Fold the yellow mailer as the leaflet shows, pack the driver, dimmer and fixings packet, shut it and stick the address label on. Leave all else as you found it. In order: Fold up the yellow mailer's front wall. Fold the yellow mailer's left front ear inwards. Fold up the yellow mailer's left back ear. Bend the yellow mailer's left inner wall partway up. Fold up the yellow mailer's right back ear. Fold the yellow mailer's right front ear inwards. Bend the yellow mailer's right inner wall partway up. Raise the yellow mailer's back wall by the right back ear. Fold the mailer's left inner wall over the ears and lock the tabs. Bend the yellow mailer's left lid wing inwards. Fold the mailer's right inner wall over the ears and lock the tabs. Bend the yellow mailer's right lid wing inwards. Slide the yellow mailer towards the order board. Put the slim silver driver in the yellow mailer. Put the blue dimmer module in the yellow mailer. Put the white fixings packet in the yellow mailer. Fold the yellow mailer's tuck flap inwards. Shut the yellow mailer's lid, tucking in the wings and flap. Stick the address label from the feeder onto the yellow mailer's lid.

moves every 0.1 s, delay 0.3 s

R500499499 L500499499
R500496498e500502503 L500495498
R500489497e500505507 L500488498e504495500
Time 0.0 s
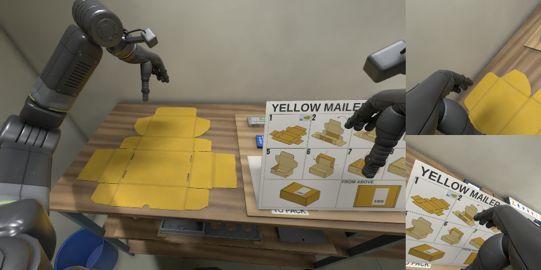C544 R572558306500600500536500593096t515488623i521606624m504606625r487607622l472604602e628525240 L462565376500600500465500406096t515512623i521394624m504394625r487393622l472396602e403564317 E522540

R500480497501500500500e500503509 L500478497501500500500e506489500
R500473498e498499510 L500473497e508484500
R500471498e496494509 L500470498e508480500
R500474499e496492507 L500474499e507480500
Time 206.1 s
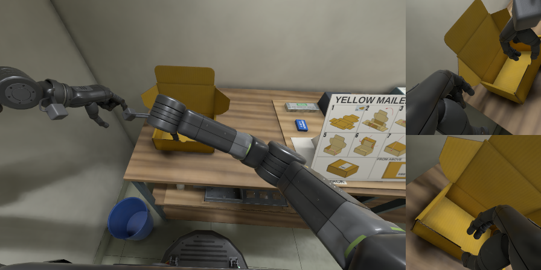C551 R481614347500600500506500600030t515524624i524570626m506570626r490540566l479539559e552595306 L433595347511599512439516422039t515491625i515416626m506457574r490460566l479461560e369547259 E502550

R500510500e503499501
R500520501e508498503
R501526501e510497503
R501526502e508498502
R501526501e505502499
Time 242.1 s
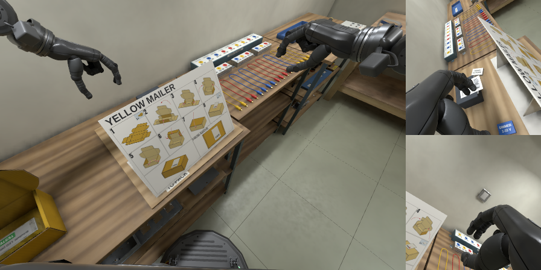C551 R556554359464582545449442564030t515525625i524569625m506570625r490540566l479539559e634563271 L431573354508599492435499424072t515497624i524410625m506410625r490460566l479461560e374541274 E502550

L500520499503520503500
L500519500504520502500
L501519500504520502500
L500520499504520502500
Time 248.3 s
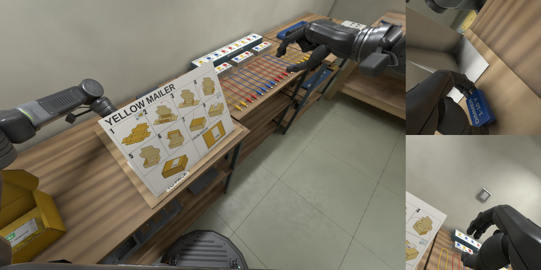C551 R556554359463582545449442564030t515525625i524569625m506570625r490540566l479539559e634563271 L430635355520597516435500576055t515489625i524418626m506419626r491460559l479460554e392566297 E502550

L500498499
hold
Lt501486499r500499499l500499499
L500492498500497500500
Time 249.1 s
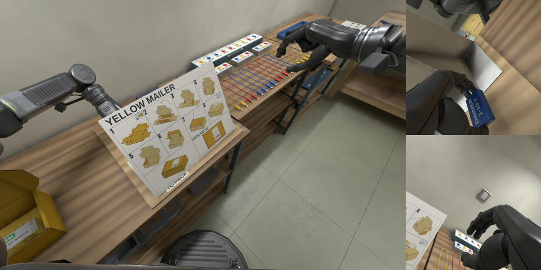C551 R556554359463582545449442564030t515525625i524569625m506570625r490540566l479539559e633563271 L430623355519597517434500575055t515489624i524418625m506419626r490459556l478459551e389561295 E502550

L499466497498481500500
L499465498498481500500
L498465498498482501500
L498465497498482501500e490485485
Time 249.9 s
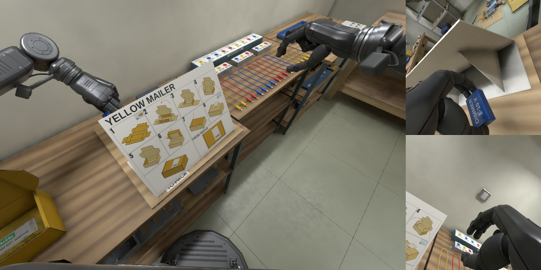C551 R556554359463582545449442564030t515525625i524569625m506570625r490540566l479539559e634563271 L428598353509598518407502537055t516489624i524418625m506419626r490457556l478458551e379550284 E502550

L498465498498482500500
L498465497498482500500
L498466497498481501500
L497469495498481501500e496488489
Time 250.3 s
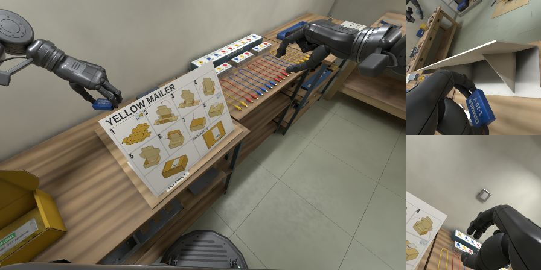C551 R556555360463582545449442564030t515525625i524569625m506570625r490540566l479539559e634563271 L427583353503599517400502507055t516489624i524418625m506419626r490457556l478458551e376546279 E502550

L493474493498481500500
L487481488498481500500
L482488484498482500500
L478493481498481500500
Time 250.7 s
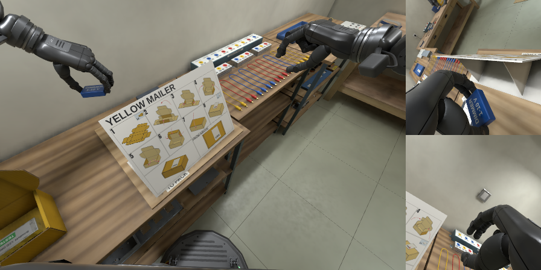C551 R556555360464582545449442564030t515525625i524569625m506570625r490540566l479539559e634563271 L426570352498599514402501481055t516489624i524418625m506419626r490457556l478458551e375542275 E502550

L476497479498481499500
L480499483499486499500
L490499491499493500500
L498499498
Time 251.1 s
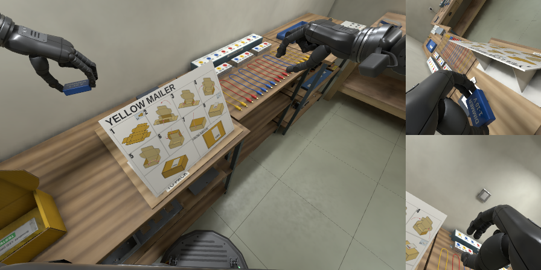C551 R556555360463582545449442564030t515525625i524569625m506570625r490540566l479539559e634563271 L419565346495599511410500456055t516489624i524418625m506419626r490457556l478458551e371542266 E502550

hold
hold
hold
hold
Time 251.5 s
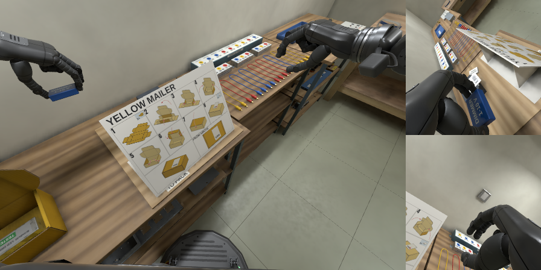C551 R556554360464582545449442564030t515525625i524569625m506570625r490540566l479539559e634563271 L414564341494599509417500445055t516489624i524418625m506419626r490457556l478458551e369544260 E502550

B497501502
B487503509
B474507519
B460510529
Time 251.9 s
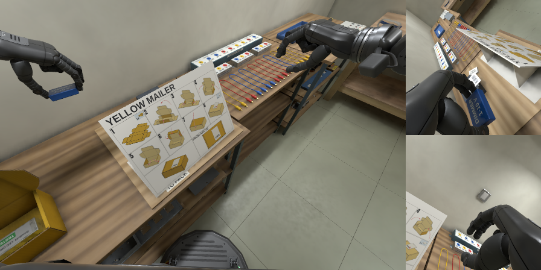C551 R556554360464582545449442564030t515525625i524569625m506570625r490540566l479539559e634563271 L414565341494599508417500445055t516489624i524418625m506419626r490457556l478458551e369544260 E502550

B450512537
B443513542
B442514543
B442514542
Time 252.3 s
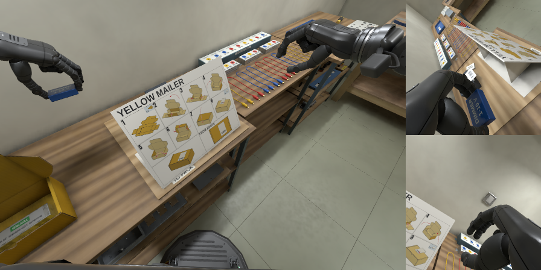C551 R556555358463582544449443564030t515525625i524569625m506570625r490540566l479539559e633563268 L414565340494600508416499445055t516489624i524418625m506419626r490457556l478458551e368544257 E502550

L502500502500500500500 B449512537
B458510531
B470507523
L503500504 B483504513
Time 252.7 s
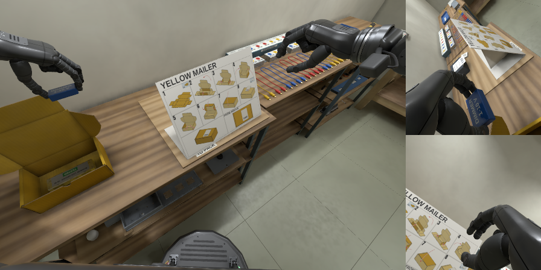C551 R556554360464582545449442564030t515525625i524569625m506570625r490540566l479539559e634563272 L414564342494599509417500445055t516489624i524418625m506419626r490457556l478458551e369544261 E502550

hold
hold
hold
hold
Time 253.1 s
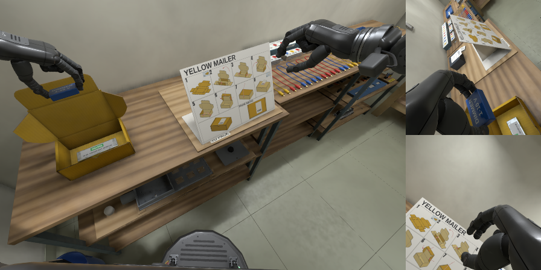C551 R556554360464582545449442564030t515525625i524569625m506570625r490540566l479539559e634563273 L414564342495599509417501445055t516489624i524418625m506419626r490457556l478458551e370544262 E502550

hold
hold
hold
hold
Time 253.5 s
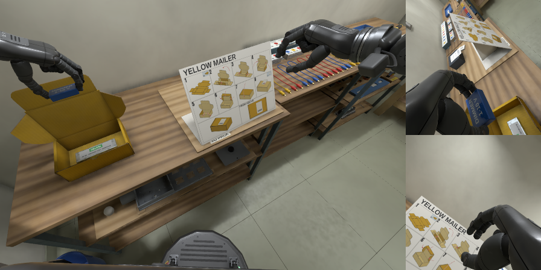C551 R556555359463582544449443564030t515525625i524569625m506570625r490540566l479539559e633563270 L414565341494599508417500445055t516489624i524418625m506419626r490457556l478458551e369544259 E502550

hold
hold
Le500497497
Le500493496
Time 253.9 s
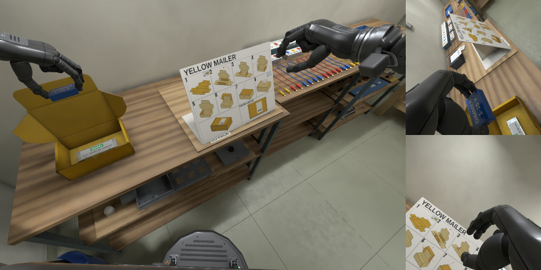C551 R556554360464582545449442564030t515525625i524569625m506570625r490540566l479539559e634563271 L414565341494599509417500445055t516489624i524418625m506419626r490457556l478458551e369544260 E502550

Le500492496
Le500492496
Le501489497
hold
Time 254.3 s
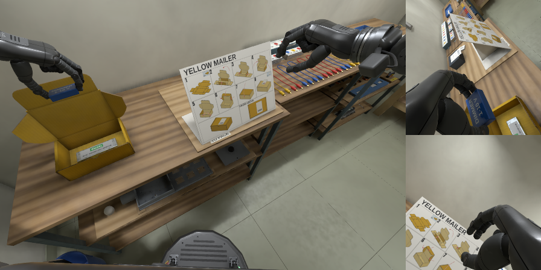C551 R556554360464582545449442564030t515525625i524569625m506570625r490540566l479539559e634563271 L414565341494599509417500445055t516489624i524418625m506419626r490457556l478458551e369542259 E502550

Le501490497
hold
Le501489496
Le501488495
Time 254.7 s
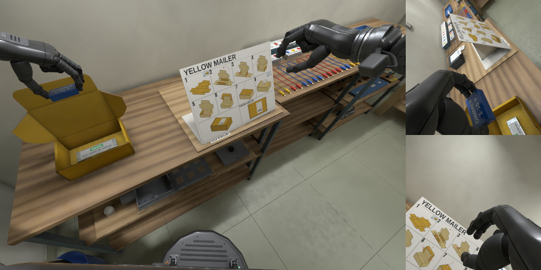C551 R556555360464582545449442564030t515525625i524569625m506570625r490540566l479539559e634563271 L414564341494599509417500445055t516489624i524418625m506419626r490457556l478458551e369539258 E502550

Le502486496
hold
Le501494498
hold
